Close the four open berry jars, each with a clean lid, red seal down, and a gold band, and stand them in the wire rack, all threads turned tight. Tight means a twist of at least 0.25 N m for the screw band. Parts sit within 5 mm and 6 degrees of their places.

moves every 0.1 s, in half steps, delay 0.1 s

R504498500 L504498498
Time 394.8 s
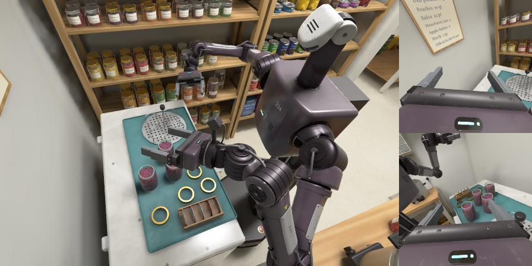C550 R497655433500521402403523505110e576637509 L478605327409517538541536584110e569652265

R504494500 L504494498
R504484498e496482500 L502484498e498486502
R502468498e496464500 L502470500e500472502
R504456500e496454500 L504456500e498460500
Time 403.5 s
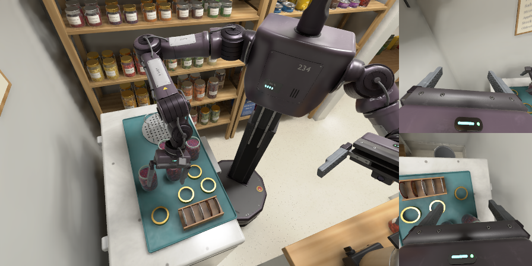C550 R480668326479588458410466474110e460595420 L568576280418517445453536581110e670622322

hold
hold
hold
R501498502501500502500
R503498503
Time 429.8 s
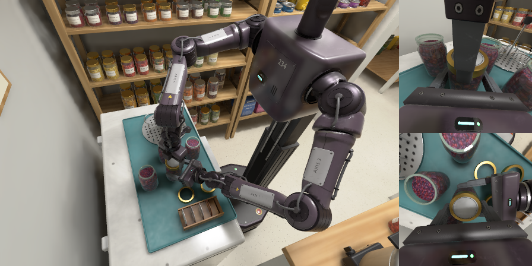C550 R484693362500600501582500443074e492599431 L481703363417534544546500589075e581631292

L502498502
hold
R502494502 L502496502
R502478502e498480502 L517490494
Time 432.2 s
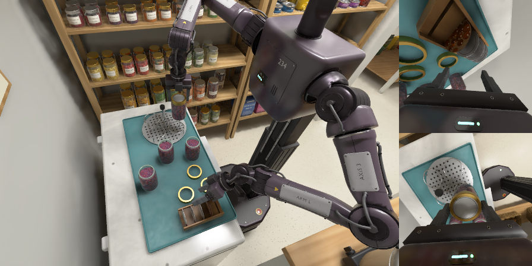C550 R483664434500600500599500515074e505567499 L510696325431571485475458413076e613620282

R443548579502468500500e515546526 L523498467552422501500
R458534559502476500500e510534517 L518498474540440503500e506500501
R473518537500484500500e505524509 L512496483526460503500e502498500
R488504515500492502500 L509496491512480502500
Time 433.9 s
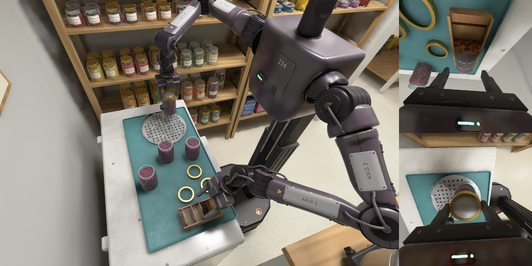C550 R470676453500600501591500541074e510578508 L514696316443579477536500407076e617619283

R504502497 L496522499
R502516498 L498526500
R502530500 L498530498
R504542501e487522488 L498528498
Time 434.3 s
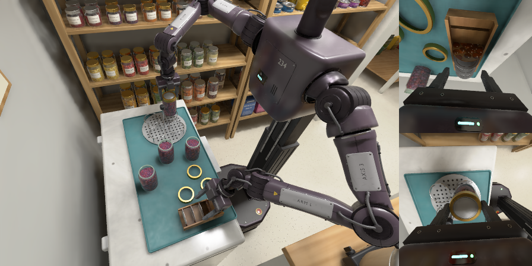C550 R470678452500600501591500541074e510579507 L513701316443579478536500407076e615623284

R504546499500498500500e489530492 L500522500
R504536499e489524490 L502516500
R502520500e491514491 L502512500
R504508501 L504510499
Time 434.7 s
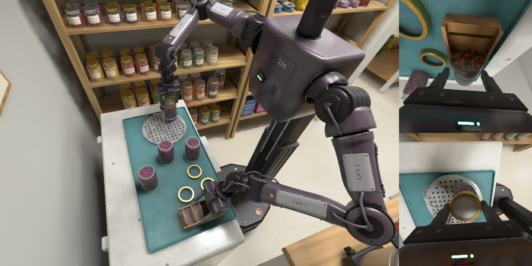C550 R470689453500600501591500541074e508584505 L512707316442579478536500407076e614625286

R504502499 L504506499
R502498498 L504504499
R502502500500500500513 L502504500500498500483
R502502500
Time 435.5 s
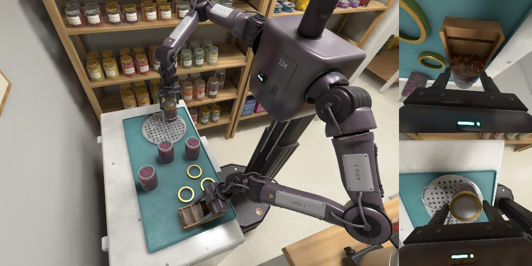C550 R470691452500600501591500541087e507585505 L512709316443579477537500407067e614627286

R504496501 L502498500
R504476501 L502480500
R502452500 L502458500498504500500
R502424498 L502448500494516497500
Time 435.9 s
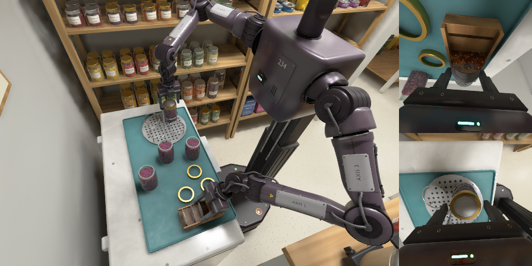C550 R470688452500600501591500541087e508585506 L512706316443579477537500407066e614626286

R505408493500496502500 L502448502485532494500
R508422473499480506500 L498456502473556490500
R509448445501462510500 L497470504461578489500
R514466411502442518500e467476463 L496480503457588490500
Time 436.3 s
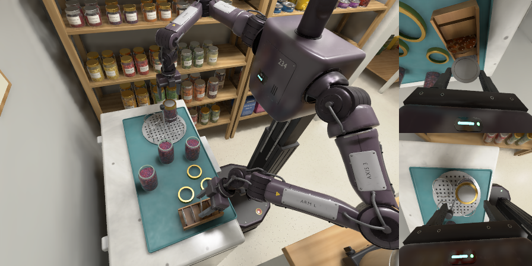C550 R471671448496600500586503551087e511581508 L512695316441579484504483402066e615619282

R518474383503424525500e455472448 L496484503455590492500
R521482374504418527500e447476430 L497486504454590494500
R523488370504418527500e446480420 L499488506454590496500
R523494370502416529500e451488415 L499486506454590500500
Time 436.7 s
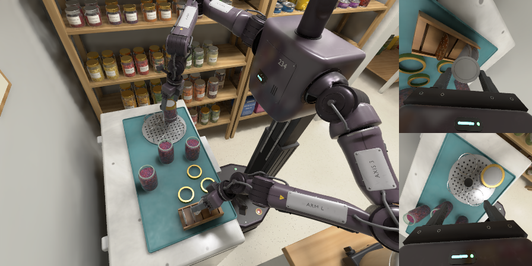C550 R474666423479598496543513589087e502576497 L510692317439579498441454433066e615611279

R523498370504416531500e456490409 L499486508453590502500
R529508375506416529500e461494402 L497488508455590506500
R536520380509414525500e469502403 L497488506455590508500
R551544394514412518500e475516404 L497486506454592510500
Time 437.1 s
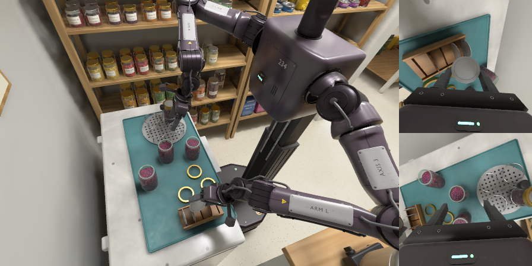C550 R480667394466592481477511597087e492573477 L510690319441580512420440504066e614607277

R562568413519412511500e482524409 L499488508456592512500
R569586435524414503500 L499488508457592516500
R571596451526416499500 L499488508457592518500
R572598457525418497500 L499486506459592521500
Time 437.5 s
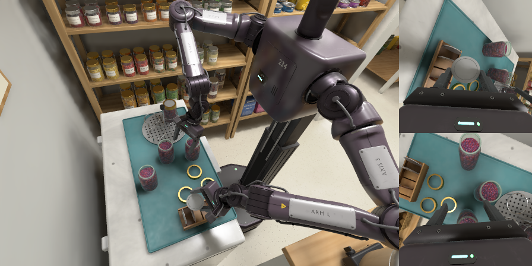C550 R494683375475594476421495561087e488578454 L509687320446580526454446571066e613605276

R570592461523424497500 L499486506461590523500
R554570471516440498500 L501486508462590525500
R537546483510460499500e513516445 L501488508464588525500
R517522494506480499500e508508471 L501490508471572522500
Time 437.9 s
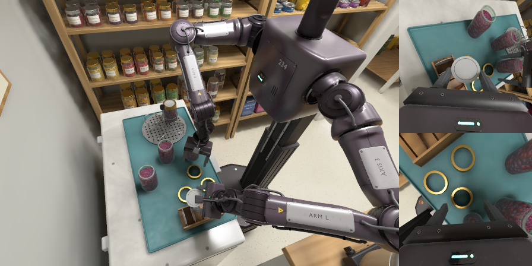C550 R507702367488598481401490513087e490587435 L509685320454580537522470593066e610604276

Re501502492 L501492506480554517500
R501498504 L499492506484546516500
L499492506484544516500
L502494502486542514500
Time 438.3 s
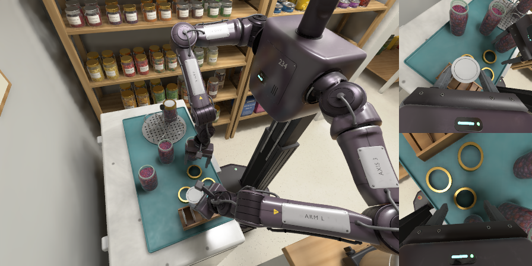C550 R508703367489598483401491508087e491588431 L508683321459581543562490578066e607604276

L502494502488536513500
L502496502493520507500
hold
hold
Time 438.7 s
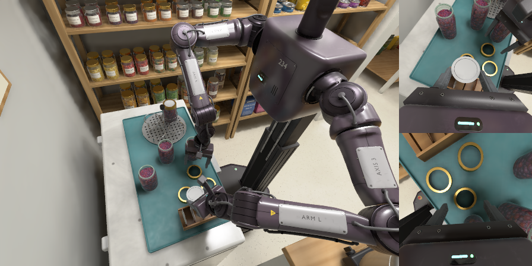C550 R508703366489598483401491508087e491588431 L509683321463581546577500563066e605604276

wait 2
R499498504
R499500506
R501500506
hold
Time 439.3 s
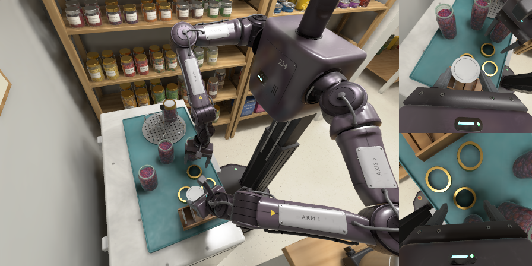C550 R508703367489598483401491508087e491588432 L509683321463581546577500563066e605604276

hold
R498518500511500493500
R497538496522500487500
R497552492522500487500e522556455
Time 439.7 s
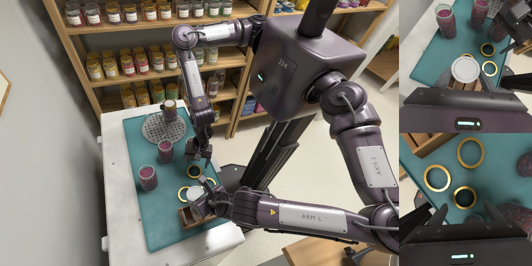C550 R508706367493599488400494507087e491589430 L509683321463581546577500564066e605604276

R499558494520500489500e523562467
R502546502511500493500
R501526504
R499514504500500500500
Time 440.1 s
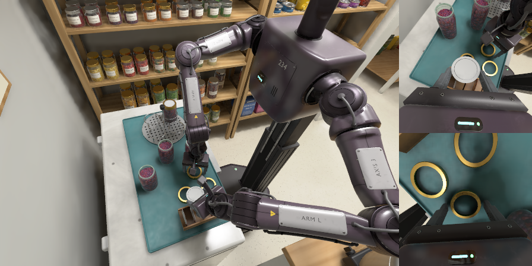C550 R507717365500600500400500507087e495600422 L508683321463581546577500564066e605604276

R501508504500500500478
hold
hold
hold
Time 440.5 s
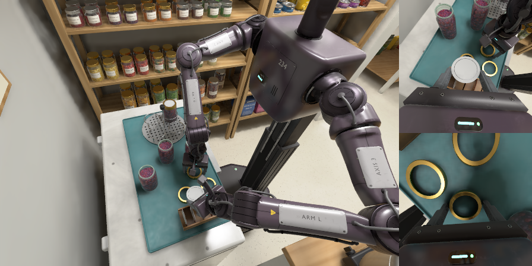C550 R507719366500600500400500507077e496601422 L509683321463581546577500564066e605604276

hold
L501498504
R500496502
R500478502
R496452503496496501500
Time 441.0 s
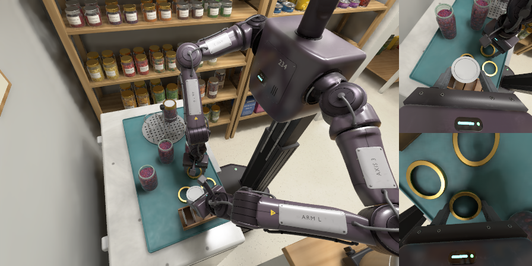C550 R507719366500600500400500507074e496601422 L509683321463581546577500564066e605604276

R481420508488482511500
R464392511481470518500 L499498506
R451382516478462525500 L493498521500500502500
R445384519477458533500 L485498540e475510503
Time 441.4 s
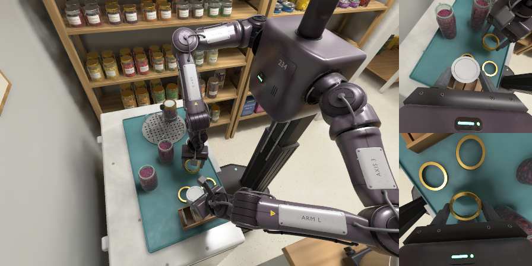C550 R503702366493599491400492495074e491588430 L508683321463581546577500564066e605605276

R442402525483458536500 L471498569504500503500e459520507
R443426537489462537500 L457496593505500505500
R448458558497466534500e497482584 L451498606505500505500
R455484581504468529500e495522610 L449498608505500505500
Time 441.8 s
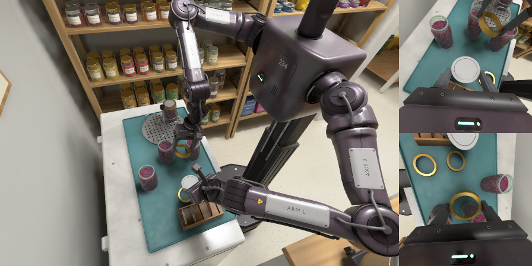C550 R490681372473592473412465467074e489570446 L502683335461579548577500563066e597609277

R468498607513468524500e504544634 L449496608505500505500
R482500619519466521500e518544636 L454496603505500505500
R493500596518472517500e526532606 L469496579
R497500564513482510500e520516563 L483498548502500502500
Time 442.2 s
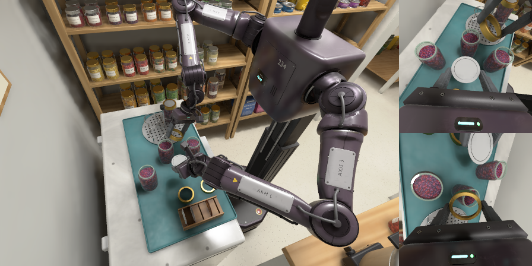C550 R483679393463588472432453444074e491576474 L490682359459575551578499563066e582618284

R500498528507492505500e510504528 L493498519502500502500
R501498504
L503500496
hold
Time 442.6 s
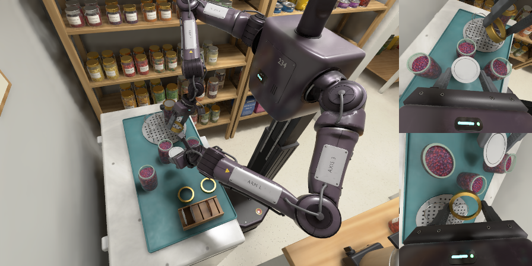C550 R482678402461588474439454435074e494578484 L488682365458575552577500563066e578620287

hold
hold
L487500520504500503500
L468504542505500505500
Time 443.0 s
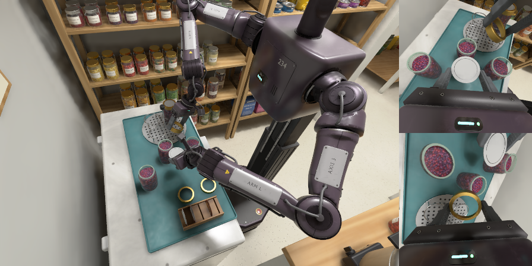C550 R482679402461588474439454435074e494578484 L488682365458575552577500563066e578621286

L449508568507500507500
L434512584511500510500
L451524568509500507500
L475532537
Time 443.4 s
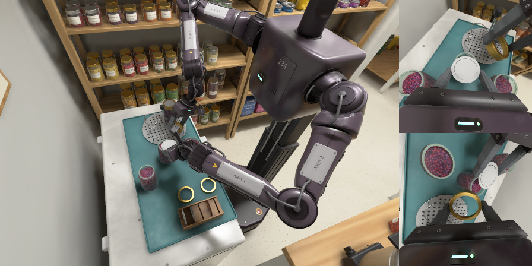C550 R482679402461588474439454435074e494578484 L477684379455569557578499563066e568626295

L492528513502500502500
L502520502
L506514499
L504508499
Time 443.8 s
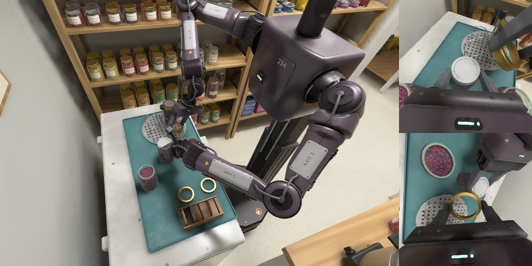C550 R482679402461588474439454436074e494578484 L473691384454567558578499563066e565630300

L502504500
L502502500500500500522
hold
hold
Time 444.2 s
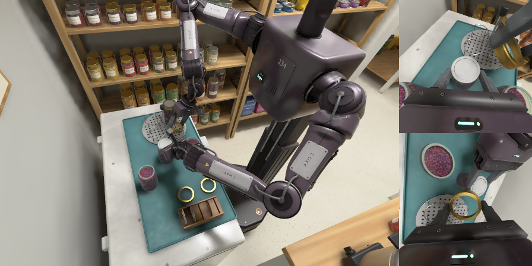C550 R482679402461588474439454436074e494578484 L473692384454567558578499563066e565630300

hold
hold
hold
R501500496502500498500 L502500500502500502500
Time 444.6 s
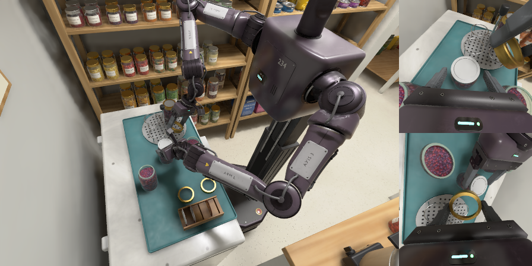C550 R482679402461588474439454436074e494578484 L473692384454567558578499563088e565630300

R492504483507498491500 L499510506513500512500
R481508463513496482500 L495522509527502522500
R464514439520494470500 L492532511538502529500
R456518425525492463500 L491534509540500534500
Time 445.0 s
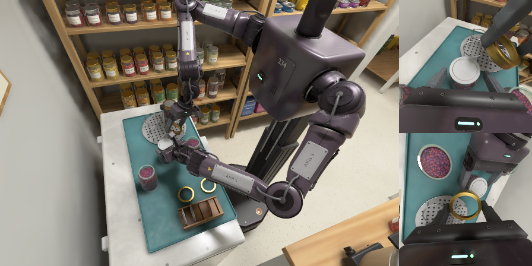C550 R479680398468592478437462432074e491578477 L472695386449557565578499562088e569634301

R469520441522494469500 L497530504525498524500
R490520472515496478500 L502520500
R499512494 L503510504502500502500
L505506507500500500460
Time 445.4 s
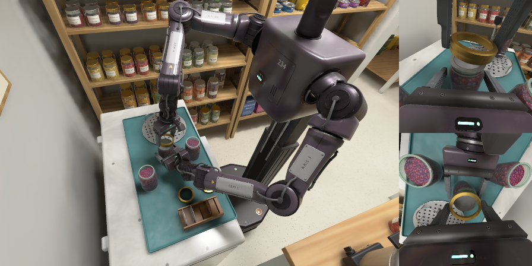C550 R472685385491599493434489425074e487579455 L470702386441534573578500562088e573641307

R503498504500500500500 L503504504500500500460
L502502500500500500460
hold
L500498500500500500460
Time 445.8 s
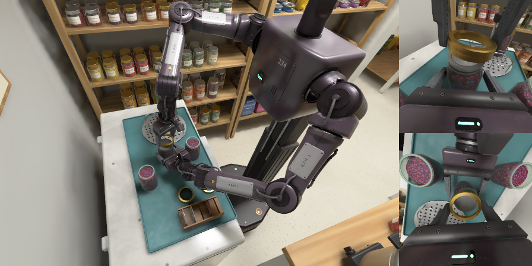C550 R472685386492599493435490425074e487579455 L471703387441534574578500562083e573641308

L504498503500500500490
L504498503500500500490
R502498502 L504498503500500500490
hold
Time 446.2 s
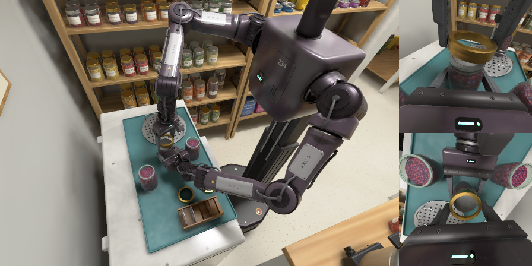C550 R472685386492599494435490425074e487580455 L470703387441534573578500562075e573641308

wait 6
R504498501
hold
R504498501
hold
hold
R502506500
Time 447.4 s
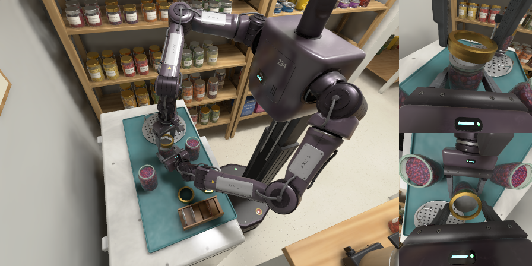C550 R472685386492599493435490425074e487579454 L470703387441534573578500563075e573641307

R500514500
R502516500
R502512502
R500508502502500500500
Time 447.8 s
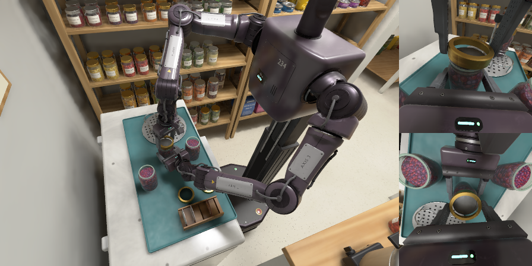C550 R472688385492599494435490425074e487581454 L470703387441534573578500563075e573641307

R498502500502500498500
R500500498505500495500
R500500498505500493500
R502502500507500493500
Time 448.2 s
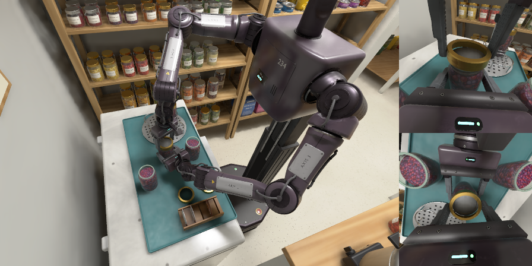C550 R472689385495600496434494425074e487582451 L470703387441534573578500563075e573641307

R502504500507500491500
R504504503
R504504503
R504504503 L504498503
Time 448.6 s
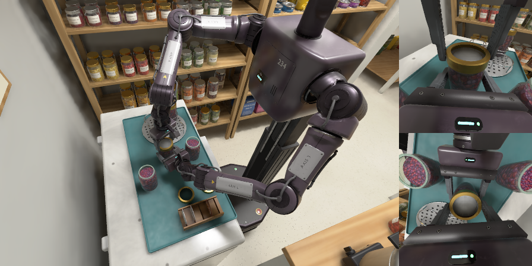C550 R472690385500600500434500425074e487583447 L470703387441534573578500563075e573641308

R502504502
hold
hold
R504504503500548500500
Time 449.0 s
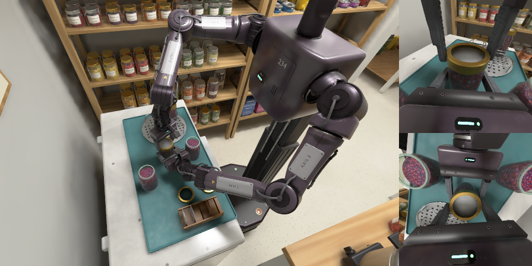C550 R472691385500600500434500425074e487583447 L471703387441534573578500563075e573642308

R504504503500596500500
R504504503500612500500
R504504503500612500500
R504504503500612500500
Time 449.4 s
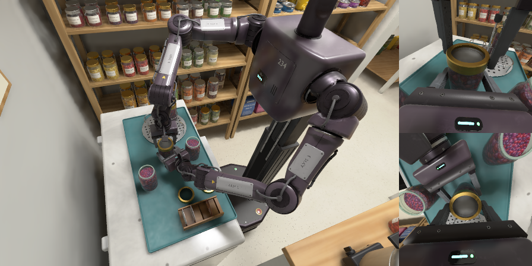C550 R472691385500600500402500482074e487588449 L471703387441534573578500563075e573642308

R504504501500614500500
R504504501500614500500
R504504501500612500500e503524504
R504504501500612500500
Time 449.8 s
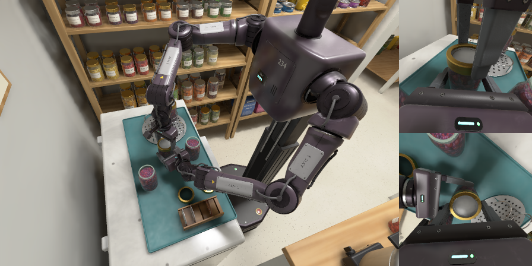C550 R473691385500600500422500562074e488594451 L471703387441534573578500563075e573641308

R504504501500614500500e502518498
R502504500500614500500e501508494
R502504500500614500500e501502494
R502504500500612500500e501502494
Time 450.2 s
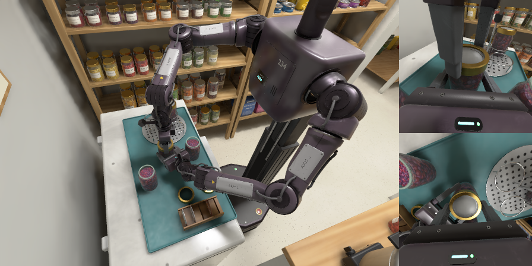C550 R473691385500600500496500600074e488597452 L471703387441534573578500563075e573642307

R500504500500614500500
R500504500500614500500e501508492
R500504500500614500500e501502494
R500504500500614500500e501502494
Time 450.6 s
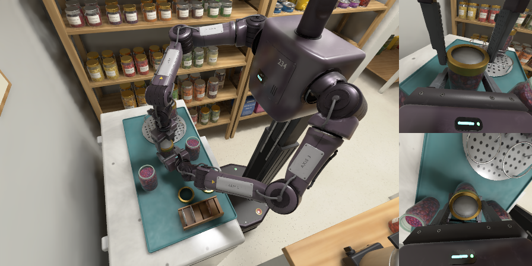C550 R473692384500600500573500569074e488598452 L471703387441534573578500563075e573642307

R500504502500612500500e501506494
R500504502500612500500e501504494
R500504502500614500500e501504494
R499504504500614500500e501502496
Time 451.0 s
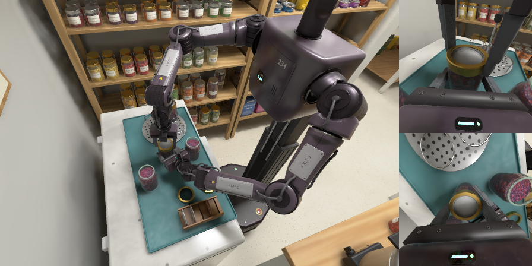C550 R472692384500600500600500491074e488598452 L471703387441534573578500563075e573642307

R499504504500614500500e501508494
R499504504500614500500e501504494
R499504504500606500510
R501504504500566500500
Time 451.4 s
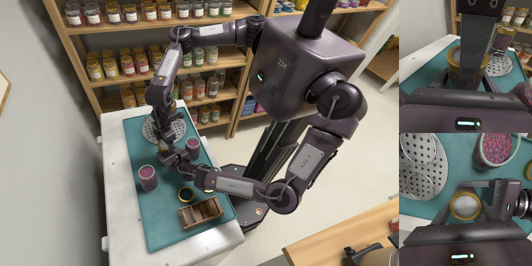C550 R472692384500600500559500419074e488598452 L471703387441534573578500563075e573642307

hold
R502504502500504500500
hold
hold
